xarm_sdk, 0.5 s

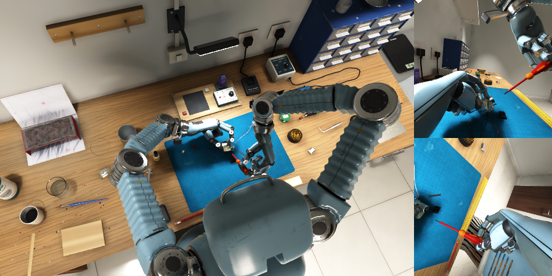R 302 -143 178, -12 84 -53, -67 -46 -58, 15, tips 16 72 126, 25 103 127, 7 103 127, -10 65 57, -22 62 51. L 445 -136 52, -72 -28 -63, -19 96 -20, 16, tips 14 -73 127, 27 -104 128, 8 -106 127, -9 -64 58, -22 -62 51. Camera 100 156 1187, 32 -19 -93, -34 -94 8
right.set_servo_cartesian([301.6, -142.5, 178.4, -132.5, 38.2, -21.2])
right.set_gripper_position(115)
right.move_thumb(16.3, 72.0, 126.4)
right.move_index(25.2, 103.0, 126.8)
right.move_middle(6.5, 103.3, 126.9)
right.move_ring(-10.1, 64.6, 57.2)
right.move_little(-22.0, 62.4, 50.8)
left.set_servo_cartesian([444.5, -136.3, 52.1, -162.2, -48.2, 178.0])
left.set_gripper_position(126)
left.move_thumb(14.4, -72.7, 126.9)
left.move_index(26.7, -103.8, 127.5)
left.move_middle(7.6, -106.5, 127.4)
left.move_ring(-9.3, -64.0, 58.1)
left.move_little(-22.0, -62.4, 50.9)

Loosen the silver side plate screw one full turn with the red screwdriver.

right.set_servo_cartesian([324.5, -143.2, 156.5, -147.6, 35.3, -16.8])
right.set_gripper_position(4)
right.move_thumb(18.2, 85.0, 121.3)
right.move_index(23.4, 93.2, 123.9)
right.move_middle(6.1, 95.0, 124.3)
right.move_ring(-10.5, 64.9, 56.9)
right.move_little(-21.3, 62.4, 50.6)
left.set_servo_cartesian([443.3, -136.3, 49.0, -162.7, -48.1, 178.4])
left.set_gripper_position(12)
left.move_thumb(17.1, -88.5, 120.9)
left.move_index(24.6, -94.2, 125.2)
left.move_middle(6.7, -95.4, 125.1)
left.move_ring(-9.5, -64.4, 58.1)
left.move_little(-21.4, -62.3, 50.6)
